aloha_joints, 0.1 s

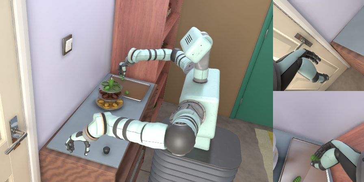R joints 51 77 -39 110 81 -105 114, 529 -384 142, 0 0 -100, 78 -62 0, 16, tips 13 24 105, 17 53 105, 4 52 105. L joints 47 117 -49 122 98 -43 45, 441 420 197, 0 0 -100, -100 3 0, 45, tips 13 -10 105, 18 -68 106, 3 -68 106. Torso joints 223. Base. Camera 94 1142 948, 18 -85 -50, -95 -27 12
[0.819, 2.041, -0.850, 2.122, 1.706, -0.757, 0.793, 0.56, 0.013, -0.010, 0.105, 0.018, -0.068, 0.106, 0.003, -0.068, 0.106, 0.888, 1.343, -0.683, 1.917, 1.416, -1.828, 1.989, 0.20, 0.013, 0.024, 0.105, 0.017, 0.053, 0.105, 0.004, 0.052, 0.105, 0.223, 0.000, 0.000, 0.000]

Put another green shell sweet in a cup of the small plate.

[0.819, 2.042, -0.851, 2.122, 1.707, -0.756, 0.792, 0.57, 0.013, -0.010, 0.105, 0.018, -0.069, 0.106, 0.003, -0.068, 0.106, 0.942, 1.300, -0.683, 1.979, 1.449, -1.841, 1.916, 0.01, 0.012, 0.031, 0.103, 0.017, 0.050, 0.104, 0.004, 0.048, 0.104, 0.223, 0.000, 0.000, 0.000]
